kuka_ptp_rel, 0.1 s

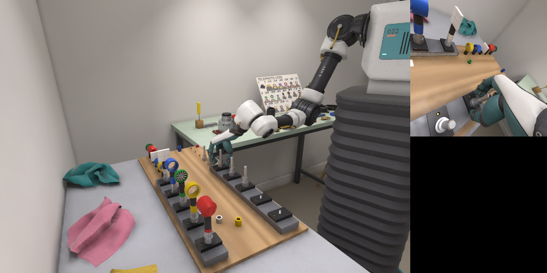R joints 17 12 81 -23 -86 72, 473 -420 64, 0 0 -100, 26 -96 0, 35, tips 15 22 124, 24 72 126, 6 72 125, -10 40 65, -21 39 60. Torso joints 442. Base. Camera 1096 114 459, -67 -66 -34, -69 72 -4

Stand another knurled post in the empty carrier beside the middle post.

PTP_REL {A1 0.39, A2 0.29, A3 1.98, A4 0.31, A5 -2.13, A6 -1.03}
GRIP(57.9)
